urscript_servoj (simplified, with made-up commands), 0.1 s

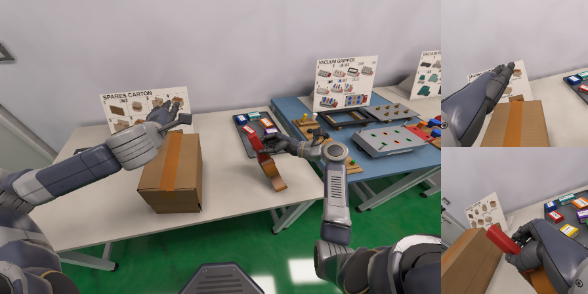R joints 49 28 -30 89 81 -81 13, 515 -178 962, -7 92 -39, 100 7 0, 16, tips 17 31 125, 22 64 125, 4 60 123, -12 57 121, -27 59 109. L joints 45 79 -77 124 28 -87 94, 515 116 1067, 46 -27 -85, -87 -33 -37, 28, tips 55 -104 74, 27 -143 97, 4 -150 106, -18 -144 97, -40 -123 85. Torso joints 548. Base. Head -3 47. Camera 113 -4 1409, 68 -4 -73, -5 -100 0
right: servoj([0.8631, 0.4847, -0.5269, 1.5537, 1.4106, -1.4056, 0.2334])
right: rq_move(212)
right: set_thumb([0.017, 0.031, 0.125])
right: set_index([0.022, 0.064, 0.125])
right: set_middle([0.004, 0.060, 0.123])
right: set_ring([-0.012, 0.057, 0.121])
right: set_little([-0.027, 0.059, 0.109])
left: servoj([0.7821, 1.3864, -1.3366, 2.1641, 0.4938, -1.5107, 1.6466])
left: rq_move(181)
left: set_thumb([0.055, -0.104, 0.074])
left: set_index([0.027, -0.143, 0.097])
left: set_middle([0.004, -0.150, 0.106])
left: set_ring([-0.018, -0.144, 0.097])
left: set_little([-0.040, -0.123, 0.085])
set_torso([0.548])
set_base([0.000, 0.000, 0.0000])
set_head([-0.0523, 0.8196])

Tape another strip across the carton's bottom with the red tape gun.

right: servoj([0.8391, 0.4572, -0.5848, 1.6308, 1.2677, -1.3892, 0.2248])
right: rq_move(252)
right: set_thumb([0.016, 0.061, 0.113])
right: set_index([0.021, 0.051, 0.121])
right: set_middle([0.004, 0.048, 0.117])
right: set_ring([-0.012, 0.054, 0.119])
left: servoj([0.8547, 1.2857, -1.3106, 2.1819, 0.4868, -1.4137, 1.6767])
left: rq_move(180)
left: set_thumb([0.056, -0.104, 0.074])
left: set_middle([0.004, -0.153, 0.102])
set_base([0.000, 0.000, -0.0004])
